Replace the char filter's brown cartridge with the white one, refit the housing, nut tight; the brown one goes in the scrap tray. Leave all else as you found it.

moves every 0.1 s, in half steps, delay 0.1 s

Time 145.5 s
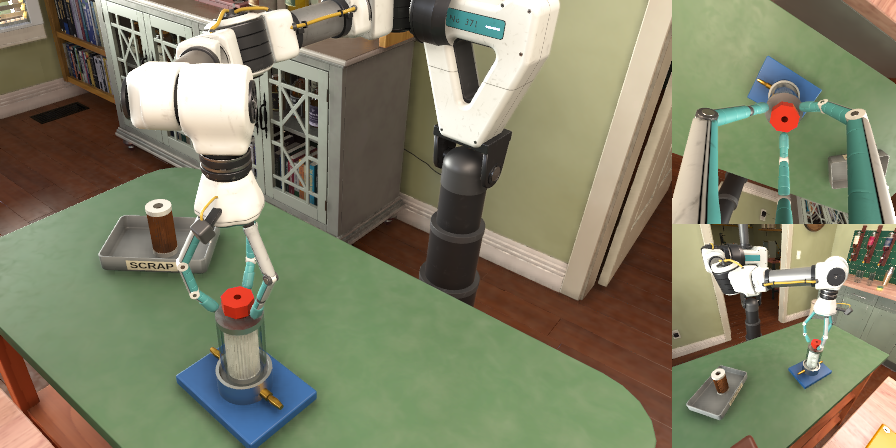C534 R469637403500600500414500550055t500467699i529517699m470517699e462578491

R502498501500356500500e500502500
R504498501500356500500
R504498501500356500500
R504498501500358500500
R503498500500362500500
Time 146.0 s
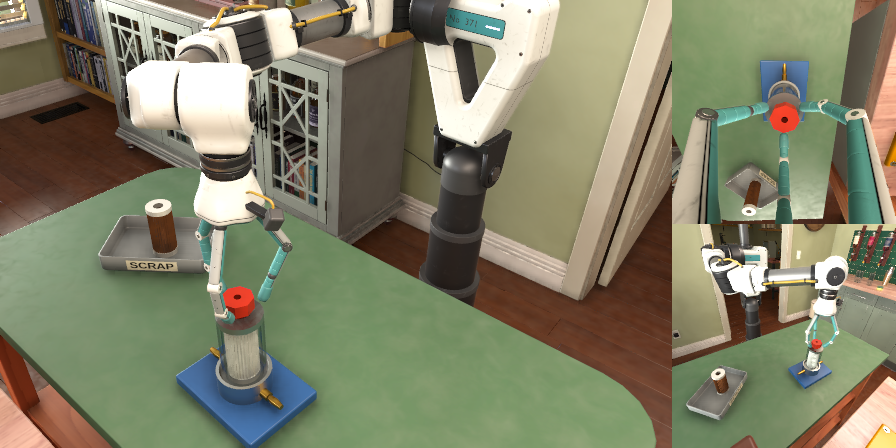C534 R469638403500600500409500459055t500467699i529517699m470517699e462578491

R503496500500378500500
R503498500502400501500
R504496501502438501500
hold
R504496501500490500500
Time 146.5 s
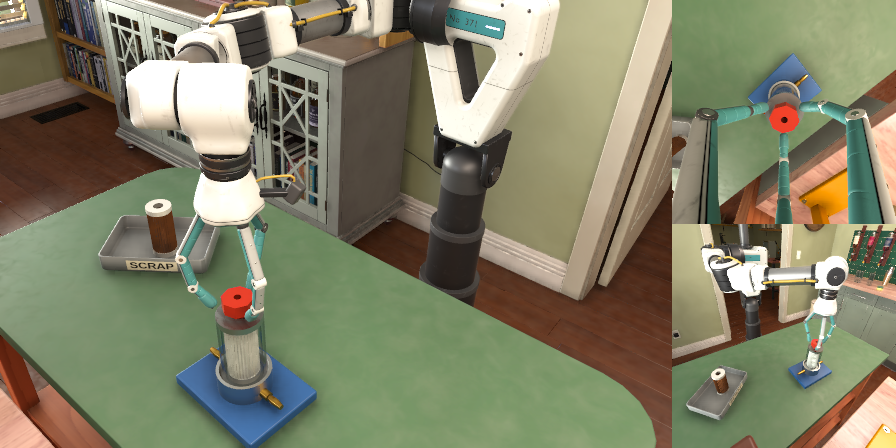C534 R469637403500600500461500408055t500467699i529517699m470517699e462576491

R504498501500498500500
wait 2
R503498500
Rt500504500i496498500m504498500
hold
R503498500500502500500t500504500i496498500m504498500
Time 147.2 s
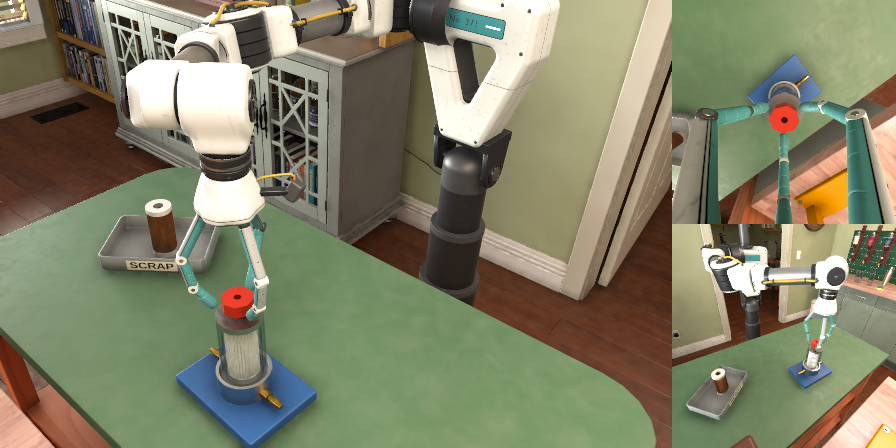C534 R469638403500600500462500407050t500469699i527516699m472516699e462576491

Rt500504500i496498500m504498500
Ri496498500m504498500
R504498501500502500500t500504500i496498500m504498500
R504498501500506500500t500504500i501500500m500499500
R504498501500510500500t500506499i491495498m509494498
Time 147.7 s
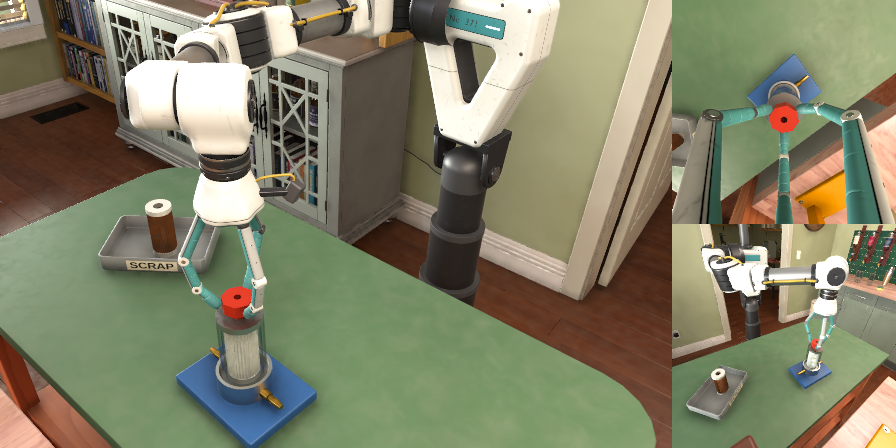C534 R469637403500600500461500408041t500474699i524514700m476514700e462576491

R503500500500534500500t500520494i473484490m528484490
R503502500500570500500t500533487i457475479m543474479
R504504501500602500500t500536485i453474476m546472475
R504504501500620500500m544472476
R504506501500624500500m544471476
